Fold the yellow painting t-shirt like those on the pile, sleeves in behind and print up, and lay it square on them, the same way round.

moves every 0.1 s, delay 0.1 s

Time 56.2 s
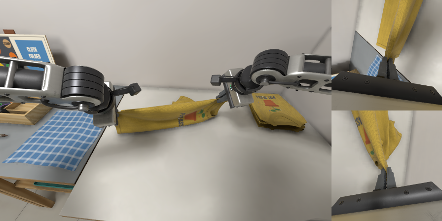C543 R547582351489583554482445581004e614531282 L453582331488583554517556419003e395515276 E488543

R505525476493500499500 L505525476493500499500
R506525475493500498500 L505525476493500499500
R505524474493500498500 L505524475493500498500
R505523474492500498500 L505523473492500498500e502508503
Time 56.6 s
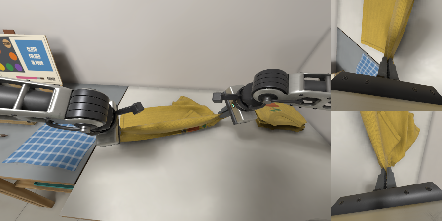C543 R549594339491589545481454587004e616534279 L455594319490589544518546413003e395520277 E488543

R506521473492500498500 L505521472492500498500
R507519471492500499500 L506519471492500499500
R506516473492501499500 L506516473492500499500
R505513476493500498500 L505513476493500499500
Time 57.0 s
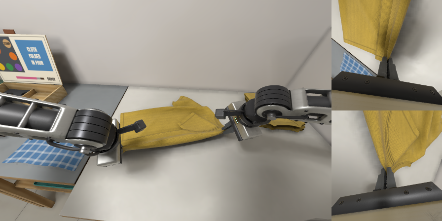C543 R552602328493593536480463591004e618535275 L457602308492593535519536409003e395524279 E488543

R504510480494500498500 L504510480495500498500
R504508483495500499500 L503507482495500499500
R503505487496500500500 L503504487496500499500
R502502490497500500500 L502502491497500499500
